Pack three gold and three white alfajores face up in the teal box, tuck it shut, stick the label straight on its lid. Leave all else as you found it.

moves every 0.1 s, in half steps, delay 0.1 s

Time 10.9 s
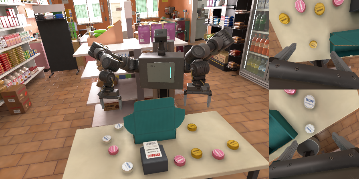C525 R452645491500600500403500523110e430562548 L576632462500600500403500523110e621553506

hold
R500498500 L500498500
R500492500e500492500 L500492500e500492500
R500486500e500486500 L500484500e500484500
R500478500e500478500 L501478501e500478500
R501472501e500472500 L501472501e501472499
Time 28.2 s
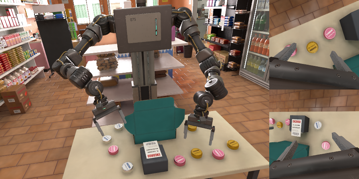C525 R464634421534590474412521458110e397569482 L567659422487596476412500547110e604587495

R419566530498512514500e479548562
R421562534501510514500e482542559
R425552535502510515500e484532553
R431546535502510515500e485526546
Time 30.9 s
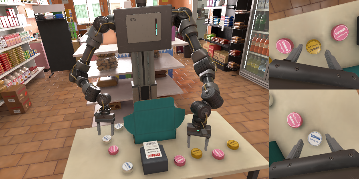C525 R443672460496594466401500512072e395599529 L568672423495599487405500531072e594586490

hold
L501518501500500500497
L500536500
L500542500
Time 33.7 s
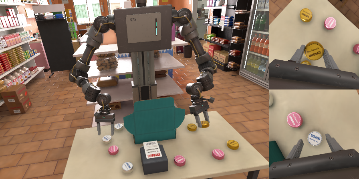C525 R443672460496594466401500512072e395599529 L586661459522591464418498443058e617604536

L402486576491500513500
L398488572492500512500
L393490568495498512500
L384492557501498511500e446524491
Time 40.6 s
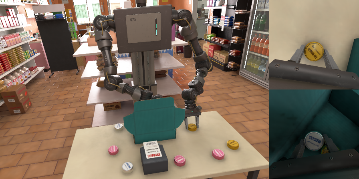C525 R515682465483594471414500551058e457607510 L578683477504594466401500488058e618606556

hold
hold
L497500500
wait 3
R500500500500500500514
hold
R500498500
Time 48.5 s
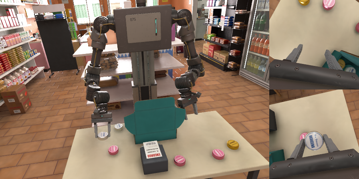C525 R444657442497589454401492491058e416610537 L577657471522595477413508452072e604611550

R561478603510536501500 L604532456
R582492582510538498500 L596526441502500504500
R602504554507538495500e533504436 L590520427505502507500
R614516520505536494500e573516434 L581516419509504511500
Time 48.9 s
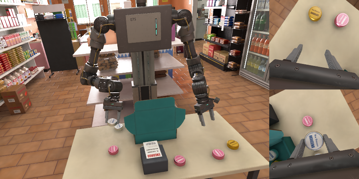C525 R457653464485591462402491516058e409608537 L599664461522594475414506449072e600612551

R623522498504534490500 L576514412514508515500
R623526487502530489500 L566512412515510516500
R614526484501526490500 L555512421513510512500
R594520488501522493500 L537520444509506508500
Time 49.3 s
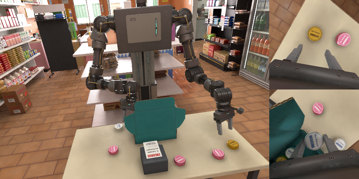C525 R482657465482593468408496540058e426610523 L616667443511598483411502454072e594610528

R572514492501518493500 L521528468506504505500
R538506497 L508520488
L501506499
R499500501499500499500
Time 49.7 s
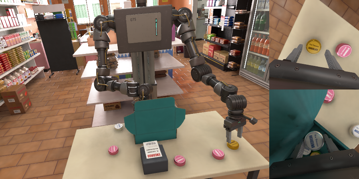C525 R498661462482594471414499551058e440610516 L622672435506599488410500457072e599603514

R499500501
hold
R501502499 L501504499500500500497
R503520500 L503518500
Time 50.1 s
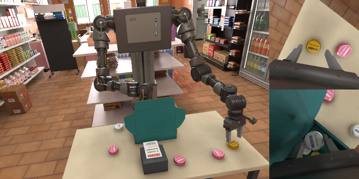C525 R498661462482594470414500552058e440610516 L621672435506599488410500457072e599603515

R504542501 L501532501
R504556501 L500540500500500500497
R503562500 L500538500
R500560500 L500528500499500499497
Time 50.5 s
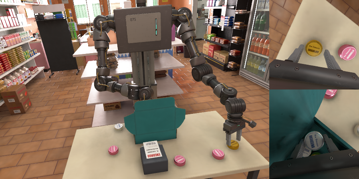C525 R499668462482594470414500552058e440610514 L622678435506599488410500457066e600602513

R499552501 L500518500
R499538501 L500508500500500500497
R499526501
R500512500 L499500501500500500497
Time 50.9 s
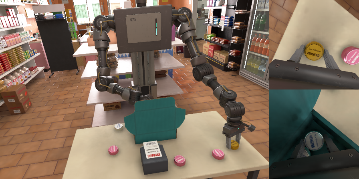C525 R499680462482594470414500551058e442609513 L622683435506599488410500457060e600601512

hold
L500500500500500500497
hold
hold
hold
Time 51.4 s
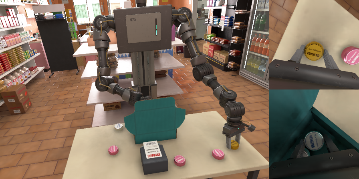C525 R499681462482594470414500551058e442609513 L622683435506599488410500457058e600601512

R500500500500502500514
hold
hold
R500498500
hold
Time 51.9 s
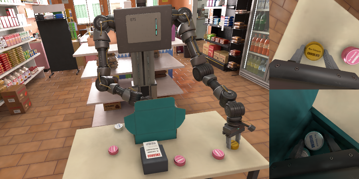C525 R499682462482594471415500552072e442609513 L622683435506599488410500457058e600601512

hold
R500484500 L496482504500498500500
R500454500501500499500 L489454509
R496424504503502497500 L472440528500496500500
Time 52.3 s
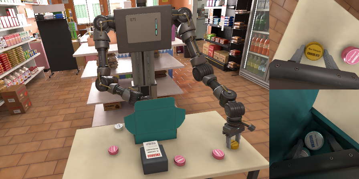C525 R499680462482594471415500552072e442609514 L622682435506599488410500456058e600602513

R485408511504504496500 L448448558500494500500
R464412519505510491500 L426464579500492500500
R437436534508516483500 L419476583499490499500
R418468550509520484500 L416480581500490500500
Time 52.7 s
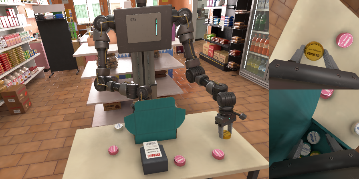C525 R496662464486595474417502555072e438612520 L612671446507599488412500453058e591610528

R408496563509518490500 L412478577500490500500
R410516570510518495500 L409474571500490500500
R411528568508520500500e457496590 L407470564501490501500
R414534563510522501500e463492583 L402466557501490501500
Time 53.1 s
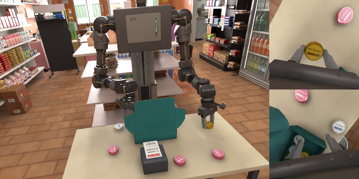C525 R477660477492598482425506566072e428614542 L594666462509599487416500446058e583615546

R416538554510524501500e474492574 L401464550501490501500e491502537
R433542542507522501500 L398468545501488501500e494502524
R460542523504514501500 L393476538501488501500e499500510
R481534510 L388488534501490501500e503500497
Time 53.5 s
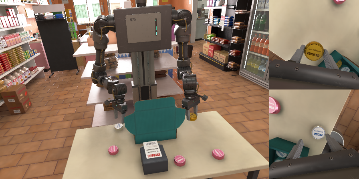C525 R461668489490599490437501578072e423613559 L573658474509599488420500440058e582616555

R494516503501502501500 L385500529501490501500e499500483
L388510523501490501500e493500472
L390516517500490500500e484498464
R500500500 L404518513500490500500e480498466
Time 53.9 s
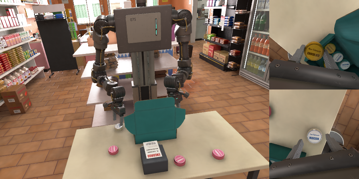C525 R458672490489599492440500580072e422612560 L549657481510599490425500433058e582616552

L427516509500494503500
L452512505500496503500
hold
hold
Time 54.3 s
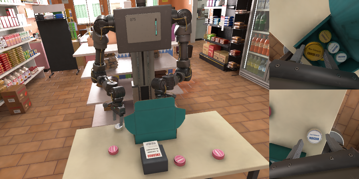C525 R458672490489599492440500580072e422612560 L533661483510599490429500430058e578615546

L500500500
hold
R500510500500500500497 L499510501
R500528500 L499530501
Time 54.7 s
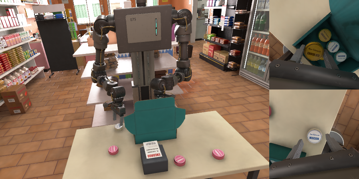C525 R458672490489599492440500580072e422612560 L532661483510599490429500429058e578615546

R500538500 L500550500
R500540500500500500497 L501562499
R500534500 L500564500
R500522500499500499497 L499558501
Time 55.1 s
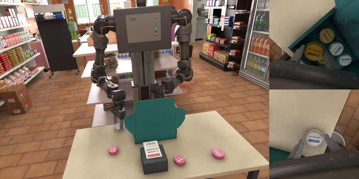C525 R458679490488599492440499580066e422612558 L532671483510599490429500429058e580615544

R500512500 L500544500
R499504501500500500497 L501532501
L501518501
R500500500500500500497
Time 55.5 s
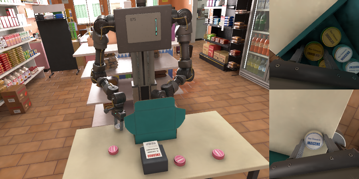C525 R458683490489599491440500580060e422612558 L532681483510599490429500429058e581615542

L500502500
R501500501500500500497
hold
R500500500 L500498500
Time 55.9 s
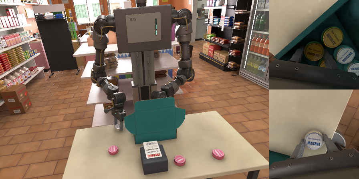C525 R458683490489599491440500580057e422612558 L532682483510599490429500429058e581615542

R500500500500500500497
R500500500 L500500500500498500514
L500498500
R501494499 L499492501500500500500
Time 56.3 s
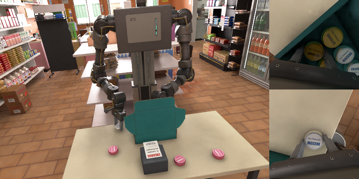C525 R458683490489599491440500580057e422612558 L532682483510599490430500429058e581615542

R506464497500498500500 L500464500500506497500
R514430494500494500500 L501432499498510496500
R537412482500490500500 L508406494493518496500
R564410474499486499500 L517400491484526499500
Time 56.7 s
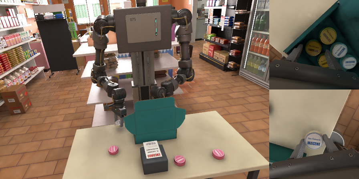C525 R460673489489599491437500578057e422612558 L532672483511599488426500433072e582615543

R588420469497482497500 L525416485475532504500
R602438471496476496500 L532438480469536510500
R610470473497470497500 L533450478467538513500
R609500477501466501500 L533452478467538513500
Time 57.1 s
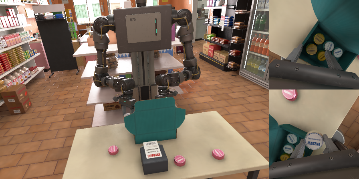C525 R480657482493599487426504567057e430615548 L538655479501595468412485454072e593614546

R588516483504470504500 L534452477468538512500
R563520487504478504500 L538454475467540510500e609458501
R532514494 L541456475468542509500e618444488
L545456474469542504500e609438496
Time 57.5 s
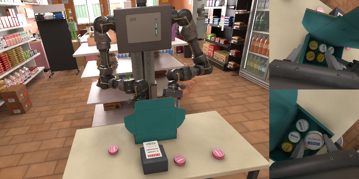C525 R497660479492599488414500552057e442615536 L545645474481583448405470487072e614607549

L547458475470542503500e595438505
L548460473469542502500e588436507
L552462472469542502500e581434506
R500500500500498500500 L551464470470542500500
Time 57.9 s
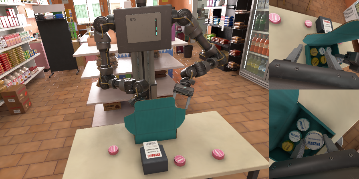C525 R497661479493599488414500552057e443615536 L556636469461570440408470524072e636594548

L547466472469544499500
L538468475467542500500
L529468477468542503500
L517472481469542504500
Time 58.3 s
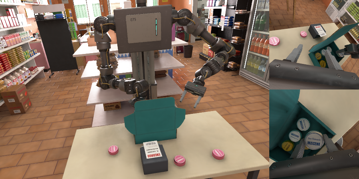C525 R497661479493599488414500551057e443615536 L565629463442556441421480558072e649581549

L508476483469542504500
L499478486468542506500
L491480489468540509500
L485482489469542510500
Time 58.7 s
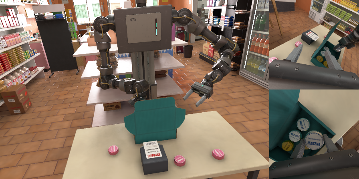C525 R497661479493599488414500551057e443615536 L567623459423540450444494582072e652576546

L480484493469542510500
L476486494469540510500
L472488499470540513500
L472488499471538511500
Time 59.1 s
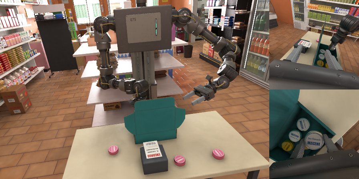C525 R497661479493599488414500551057e443615536 L562620458408524469471512595072e649578537

L474490498475532510500
L482492500481526507500
L492496500
L497498500497504500500
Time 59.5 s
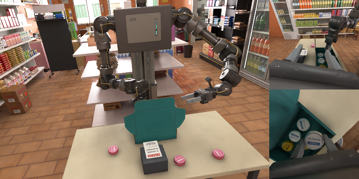C525 R497661479493599488414500551057e443615536 L557618458402514487491527596072e644578524

L499500501
hold
hold
hold
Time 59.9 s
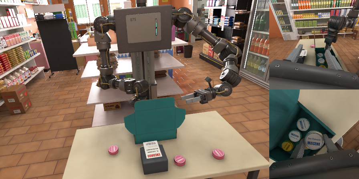C525 R497661479493599488414500551057e443615536 L557619458402514487491527596072e644578523

R499500499
hold
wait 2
R499520501500502500500
R500544503
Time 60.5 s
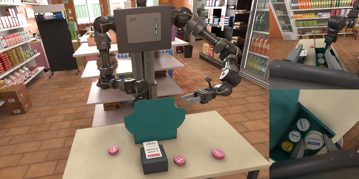C525 R497661479493599488414500551057e443615536 L557619458402514487491527596072e644578523

R500558500
R500562500
R499560501
R499552501
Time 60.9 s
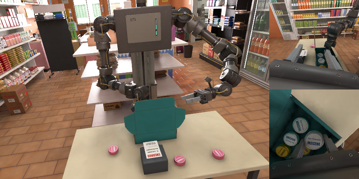C525 R497672479492599488414500552057e441615535 L557619458402514487491527596072e644578523

R500538500
R500526500
R500512500
hold
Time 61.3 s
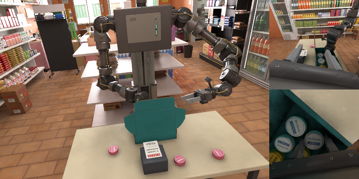C525 R497681479492599488414500552057e441615534 L557619458402514487491527596072e644578523

hold
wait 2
R500500500500500500515 L500500500500500500460
L500500500500500500460
L500500500500500500460
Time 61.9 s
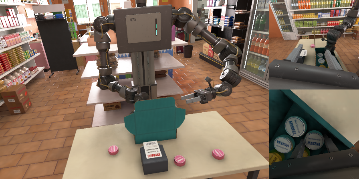C525 R497682479493599488414500552057e441615534 L557619458402514487491527596072e644578523

hold
hold
hold
L500498500500500500464
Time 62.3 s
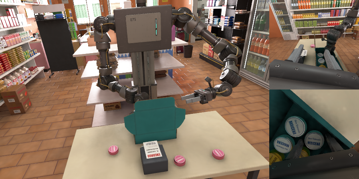C525 R497682479493599488414500552072e441615534 L557619458402514487491527596060e644578523

hold
L500500500
hold
R500478500497496503500
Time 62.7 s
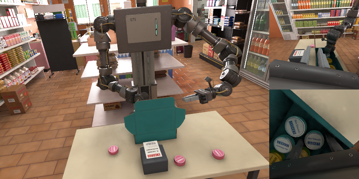C525 R497682479493599488414500552072e441615534 L557619458402514487491527596024e644578523

R499442499493486507500
R494418495488476508500
R488410492483464509500
R482422490482456508500
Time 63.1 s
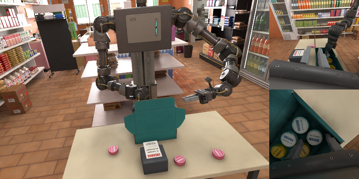C525 R497671479490598482410499543072e437614531 L557619458402514487491527596024e644578523

R477448487483452507500
R474468484485448502500
R472476486484448499500
R472478486484448499500
